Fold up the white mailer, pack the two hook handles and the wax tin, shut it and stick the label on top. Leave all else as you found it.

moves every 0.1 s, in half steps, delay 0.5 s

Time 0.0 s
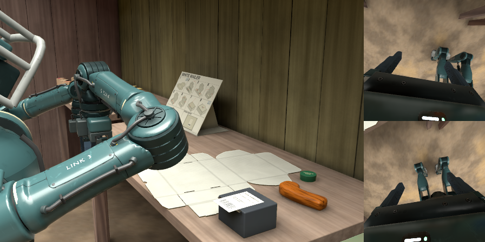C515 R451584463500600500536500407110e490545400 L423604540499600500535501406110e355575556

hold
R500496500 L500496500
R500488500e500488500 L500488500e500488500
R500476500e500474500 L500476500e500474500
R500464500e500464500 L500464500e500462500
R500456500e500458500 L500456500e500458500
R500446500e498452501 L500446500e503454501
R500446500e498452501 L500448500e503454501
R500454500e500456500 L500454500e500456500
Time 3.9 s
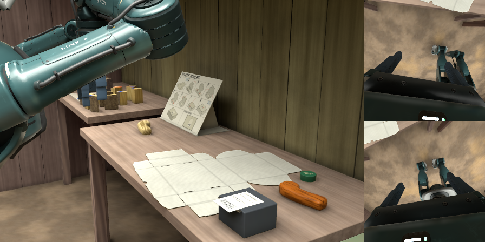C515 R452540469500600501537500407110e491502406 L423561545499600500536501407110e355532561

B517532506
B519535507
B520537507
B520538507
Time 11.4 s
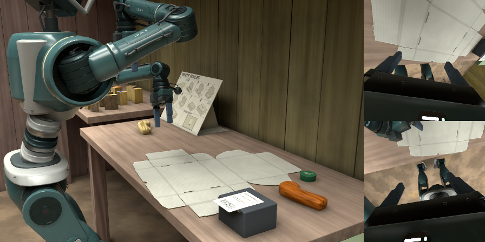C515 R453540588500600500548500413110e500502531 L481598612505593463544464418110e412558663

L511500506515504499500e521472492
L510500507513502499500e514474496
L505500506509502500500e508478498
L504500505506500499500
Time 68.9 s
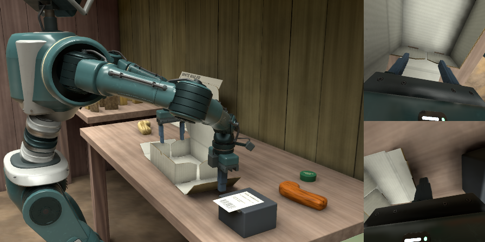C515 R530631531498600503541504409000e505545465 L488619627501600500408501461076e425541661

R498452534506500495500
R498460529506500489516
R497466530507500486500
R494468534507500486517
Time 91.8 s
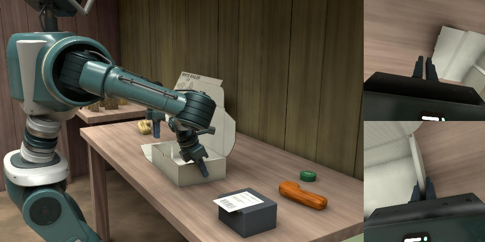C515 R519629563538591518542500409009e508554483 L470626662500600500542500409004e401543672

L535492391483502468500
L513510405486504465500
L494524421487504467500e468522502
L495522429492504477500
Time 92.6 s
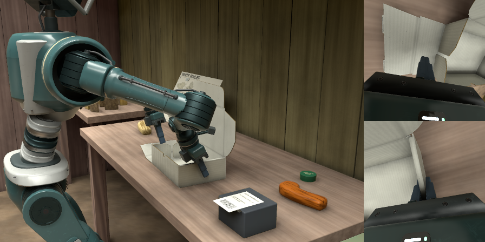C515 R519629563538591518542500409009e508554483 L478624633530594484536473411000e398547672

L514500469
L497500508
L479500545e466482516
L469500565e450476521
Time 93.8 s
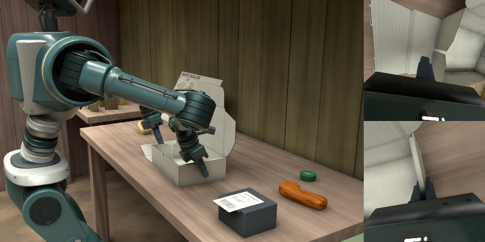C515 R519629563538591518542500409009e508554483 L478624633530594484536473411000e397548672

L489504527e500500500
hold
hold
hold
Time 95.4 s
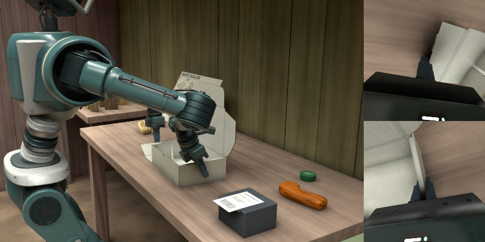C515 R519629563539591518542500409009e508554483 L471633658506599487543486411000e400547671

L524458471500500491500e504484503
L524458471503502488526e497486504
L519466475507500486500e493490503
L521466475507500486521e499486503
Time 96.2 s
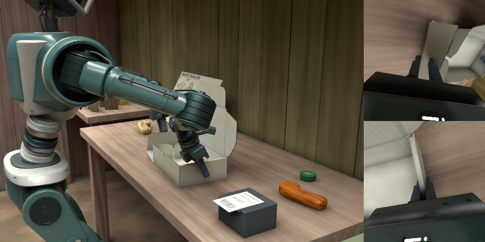C515 R519629563539591517541499409009e508554483 L480619642519594472538466414026e400545672

L519506469505500491500
L515510475504498494500
L512510483
L508508489501500497500
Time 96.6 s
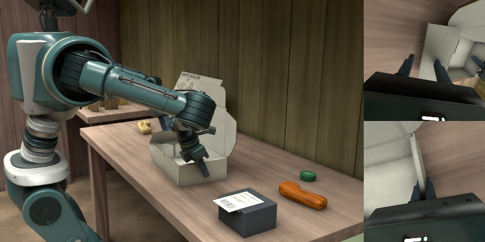C515 R519629563539591517541499409009e508554483 L485613634529593476534467412055e401543672

L505506496
hold
hold
hold
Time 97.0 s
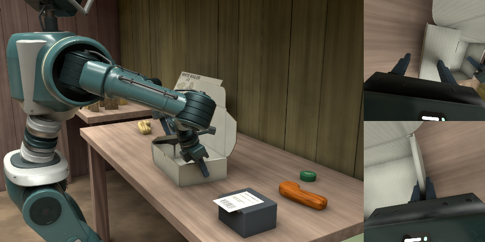C515 R519629563539591517541499409009e508554483 L488614628535591479532467411068e403544671

L514512491509500496500
L524520480518502491500
L524524471525498493500
L519524469528492494497
L510530475531490494500
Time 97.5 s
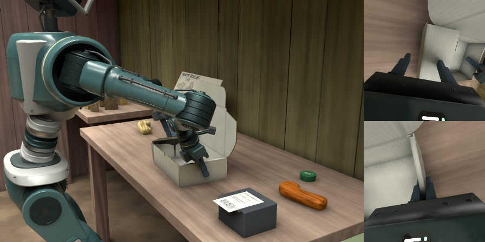C515 R519629563539591517541499409009e508554484 L489614627536591479532467411068e404545670

L505538487531490494488
L497540499530488497500
L493534510528486498484e531518477
L488530521530484503500
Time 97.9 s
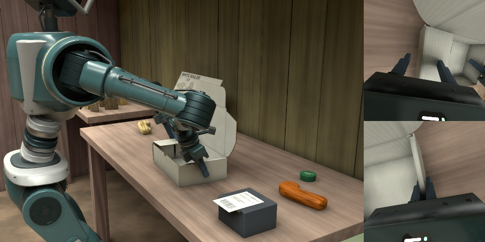C515 R519629563539591517541499409009e508554484 L492617623540591488530475408068e410547668

L487520528530484508485
L488508526527484510500
L487504528525484510500
L490502525519488509500
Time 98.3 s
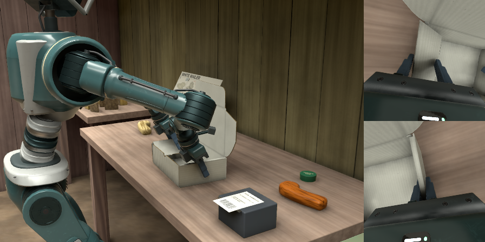C515 R519629563539591517542500409009e508554484 L494623619545589511536493407054e418552663

L493502519511492506500
L497502512506496504500
hold
hold
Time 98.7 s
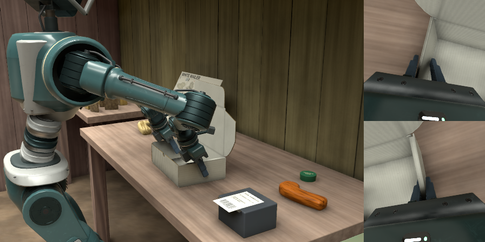C515 R518629564539591518542500409009e508554484 L491627623540586533546512412031e424554658

L497502504509494505494
L495506503512490507500
L494514505510492507500
L493522512505496502507
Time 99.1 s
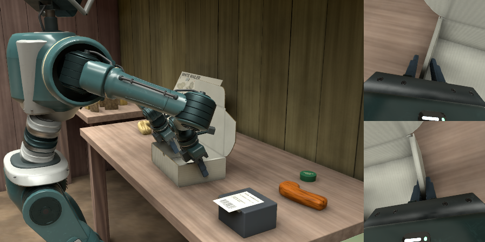C515 R518629564538591518542501409009e508554484 L490628625535584542550521416030e426555656

L492528515
L493534514504498503504
L495530513502498504500e501506497
L495530513
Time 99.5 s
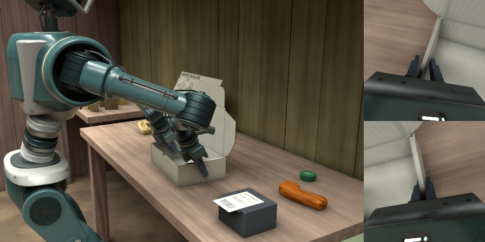C515 R518629564538591518542500409009e508554484 L490628625531583547552526419026e429555654

L494536516
L492538517
L492536517
hold
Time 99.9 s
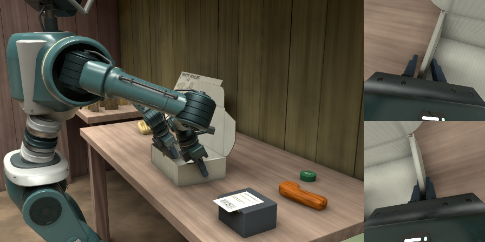C515 R518629564539591518542500409009e508554484 L489631626531582548553527420035e429557653

hold
R503506496500498500512 L495510513501500497500
R502498499498498501521e503490496 L496482506494502496500
R497468499497500504500e506476495 L496444497482508495500
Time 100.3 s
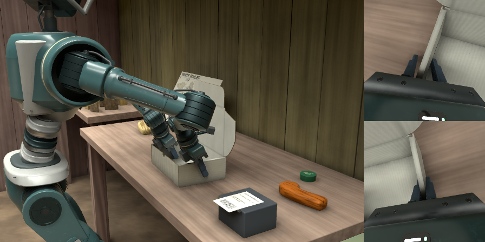C515 R518629564539591518542500409009e508554484 L489633626531583547553527419035e429558653

R489434496495500504512e509462491 L494412483471514498500
R485408492494502505500e510452493 L490398478467520505500
R490396487494504505500e510444489 L492400484468528506506
R519398469498506501500 L498416505477542502500
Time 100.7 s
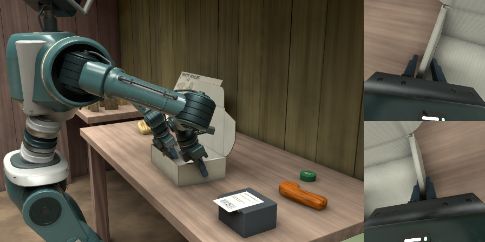C515 R518630564539591517542499409014e508555484 L489633626529584546553526419034e428557653

R550414448502508495508 L505436529489554496510
R572442433503510492500 L510464549497560495500
R580468429503510492512 L509486557497556495500
R582484430504508494500 L506498541498536496500
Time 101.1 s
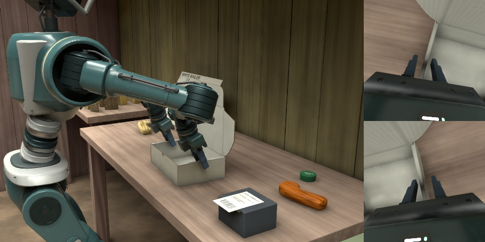C515 R517618563536592514542498409036e510548483 L487618623532591527545511411034e421548662

R578494437504508494516 L502500514
R581500438505508491500e477492456 L500500500502502499500e500496500
R582502439505508491517e479490461 Le500494500
R581502442503508492500
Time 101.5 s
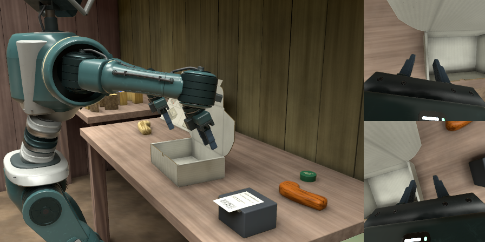C515 R525600553539591513537497407044e509538471 L488603628538592505510501401046e408539670

R582506444504508494510 L500502500
R586508444504508494500
R583508446503508492500
R554504464
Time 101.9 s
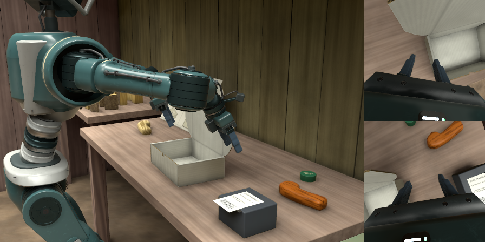C515 R543597538544589513531498405068e503536459 L488603633540592498494500400046e403538672

R525502484501502497500
hold
hold
hold
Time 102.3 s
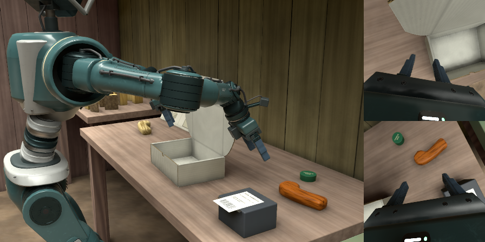C515 R558598528548587512526499403087e500536453 L488603634540592498495500400046e403538672

hold
hold
R497500499 L498502501
R497498499
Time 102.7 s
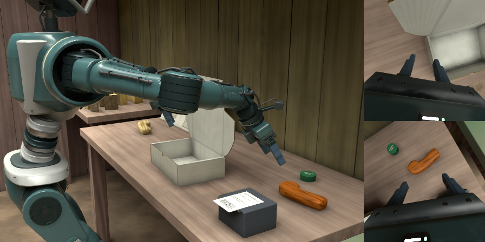C515 R568599521551585512523500403087e499537453 L488603634540592498495500400046e403538672

hold
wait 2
B501498503
B505492514
B511483528
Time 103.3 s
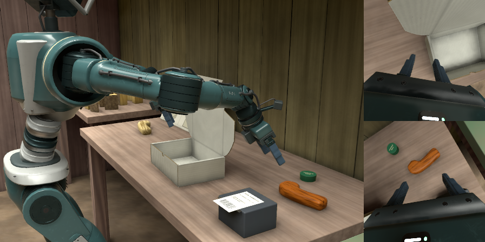C515 R568599521551585512523500403087e499536452 L488603634540592498495500400046e403538672

B516476540
R502504499 B519472546
B520472547
B518475543
B513481533
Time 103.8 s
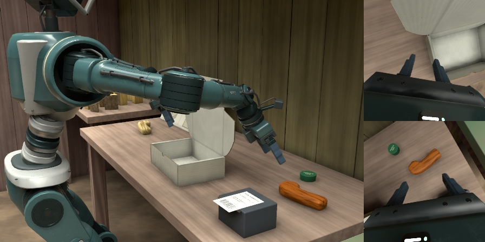C515 R568599522551585512524500403087e501536453 L488603634540592498495500400046e402538671

B507489519
hold
hold
hold
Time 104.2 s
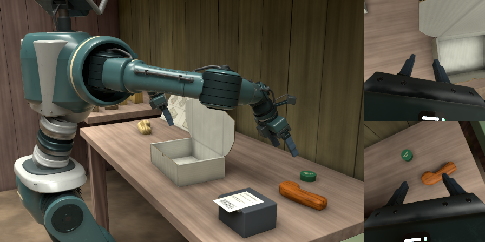C515 R580599537549585518535500406087e524536462 L487603639540592503507500400046e398538665

hold
hold
hold
R534528530
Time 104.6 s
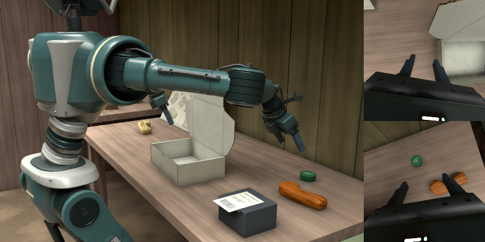C515 R588599548548585522543500410087e535536467 L487603642539592506516500401046e395538662

R567558559
R579570574
R572560563
R546538540
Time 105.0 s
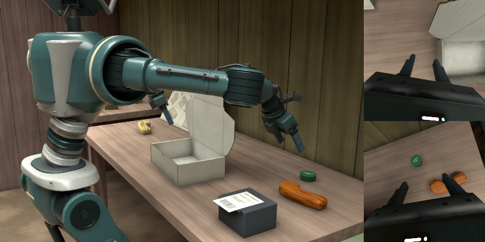C515 R588599548548585522543500410087e535536467 L487603642539592506515500401046e395538662

R520516519
R506504508
hold
hold
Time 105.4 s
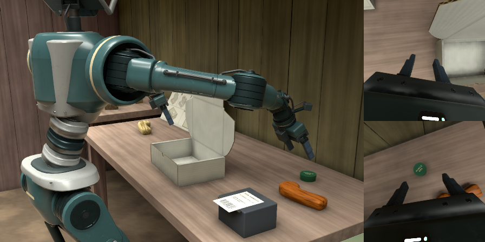C515 R601610560547585522543500410087e539542481 L487603642539592506516500401046e395538662

hold
R502532510
R507562519e496524539
R512568521
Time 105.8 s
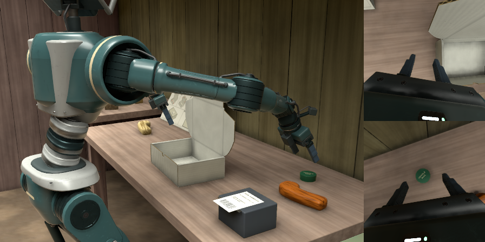C515 R605614563547585522543500410087e540545490 L487603642539592506515500401046e395538662

R519552517
R522546514502500499500
R526542512
R519534509
R512520507
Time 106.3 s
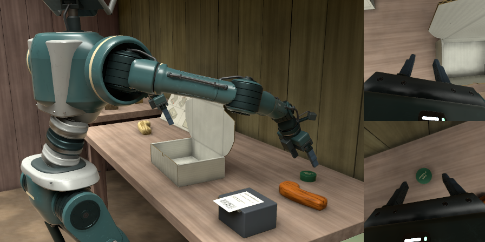C515 R606621566547585522543500410087e539548495 L487603642539592506516500401046e395538662

R505510502
hold
hold
R500500500500500500461
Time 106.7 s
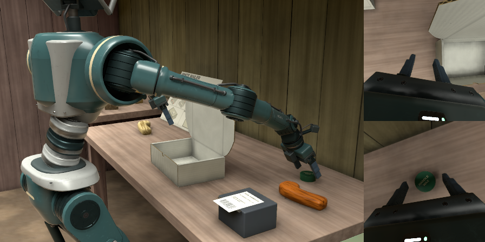C515 R610631569548585523543500410087e537555505 L487603642539592506516500401046e395538662

hold
hold
hold
hold
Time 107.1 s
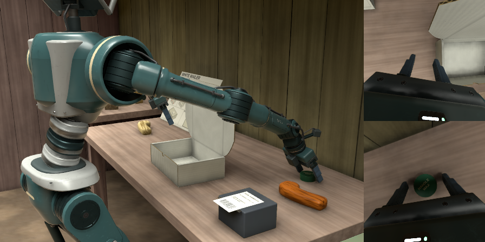C515 R612634570548585523543500410087e536557509 L487603642539592506515500401046e395538662

hold
hold
hold
R486458493500500500494
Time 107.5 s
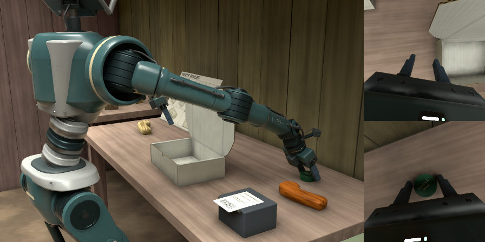C515 R612634570548585523543500410060e536557509 L487603642539592506515500401046e395538662

R469418486
R450394479e523430408
R434396478
R424396474
R417396473
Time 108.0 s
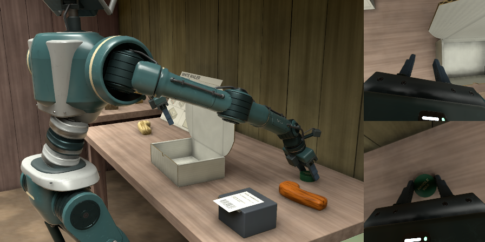C515 R612634570548585523543500410054e536557509 L487603642539592506515500401046e395538662

R414398472
R412398473
R408400474e488462450
R408402477498500501500e490460460
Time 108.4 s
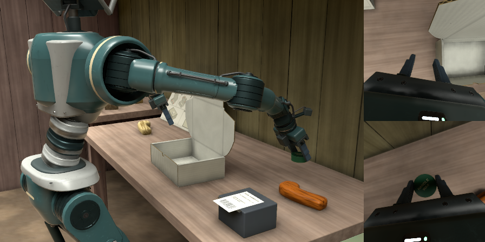C515 R600612565548585523543500410054e540545491 L487603642539592506515500401046e395538662

R406406482
R402408489
R399410497
R395414503
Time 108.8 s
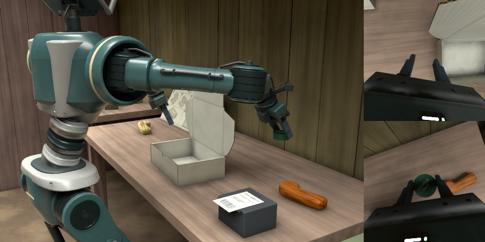C515 R584593560548584523543500410054e538536475 L487603642539592506515500401046e395538662

R391420513
R388430524
R384456535e516454581
R380484545
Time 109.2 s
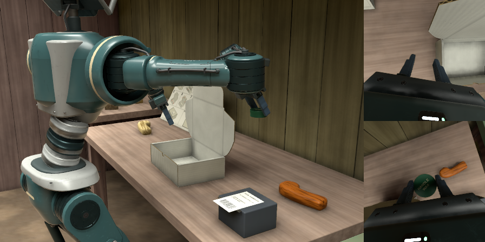C515 R562570557548584523543500410054e536529469 L487603642539592506515500401046e395538662

R388520553
R397552559e500488628
R411578560e492494623
R421592557e484512620
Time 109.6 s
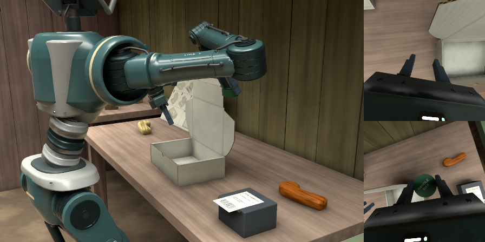C515 R541556559548584523542500409054e538522476 L487603642539592506516500401046e395538662

R432602554499498503500
R440606550
R447612543
R455618536e471570569 Le500500500
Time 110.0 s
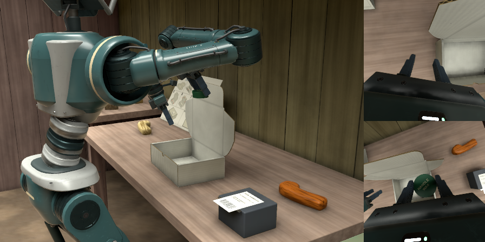C515 R515561572549584523542500409054e540516501 L487603642539592506516500401046e395538662

R468622526e473568550
R481616516e477570531
R493580508e486550513
R499538503e492522506
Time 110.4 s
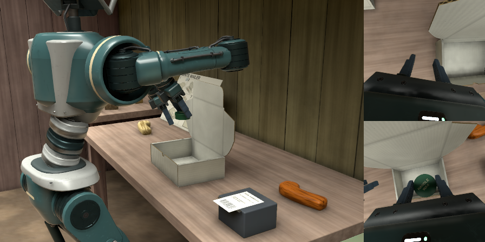C515 R501583584548585522543499410054e536523525 L487603642539592506516500401046e395538662

R500508500
hold
hold
hold
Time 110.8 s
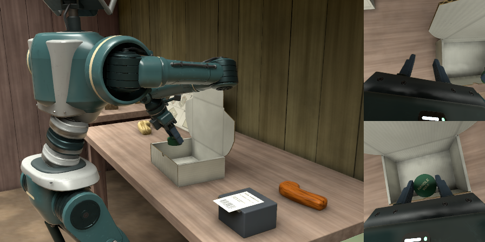C515 R495608589548585523543500410054e530538537 L487603642539592506516500401046e395538662

hold
R516516510500502500500
R530532521
R532544520
R526552517
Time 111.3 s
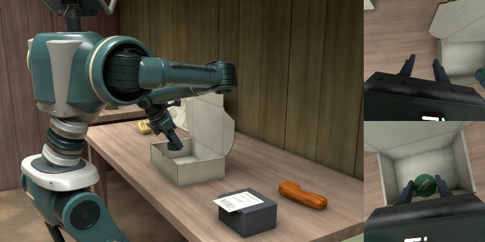C515 R495610589548585523543500410054e529541538 L487603642539592506515500401046e395538662

R513564509e489530505
R504570503e486536507
R500554500e488532503
R499534498e492520502
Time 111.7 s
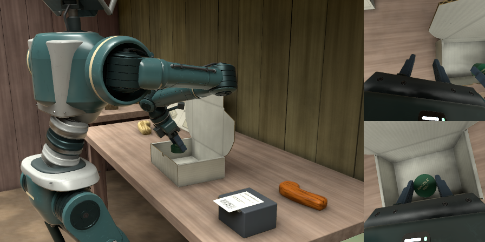C515 R499615592548585522542500409054e530543537 L487603642539592506516500401046e395538662

R499524498
R498522501500502500512
R500514500
R500504500500500500500
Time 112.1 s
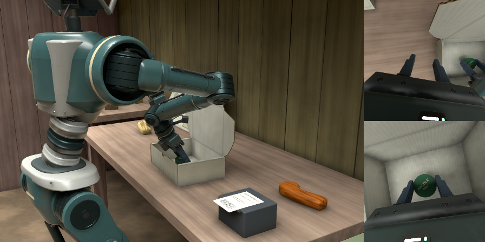C515 R501628593548585522542500409054e528549537 L487603642539592506516500401046e395538662

hold
hold
hold
R500456500
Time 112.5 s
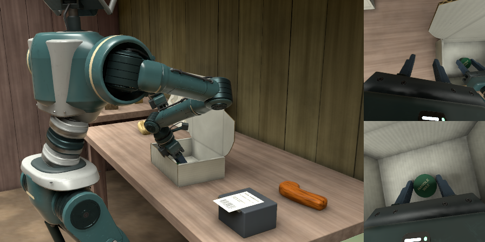C515 R501634593548585522542500409063e526553537 L487603642539592506516500401046e395538662

R501414497500502500500e520448495
R509390482502514504500e529434482
R520388462502528510500
R537402432502538514500
R552424405502542514500
